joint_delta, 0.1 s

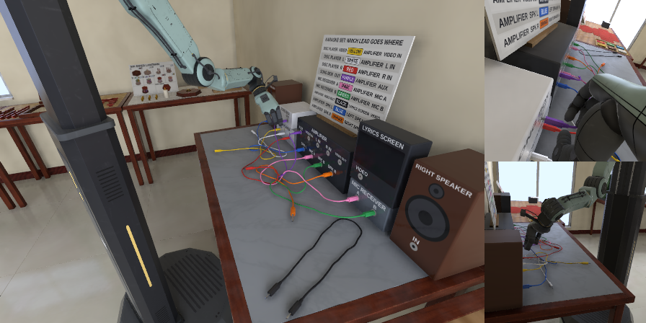R joints -8 29 56 -39 -98 140, 645 -76 900, 28 -21 -94, -59 -81 0, 7, tips 22 38 129, 24 76 131, 8 53 89, -14 48 80. Torso joints 803. Base. Camera -220 -746 1310, 59 65 -49, 71 -70 -6

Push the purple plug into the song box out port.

R500500500500500500497t500502500i500496500m500500500r500500499 B500500500
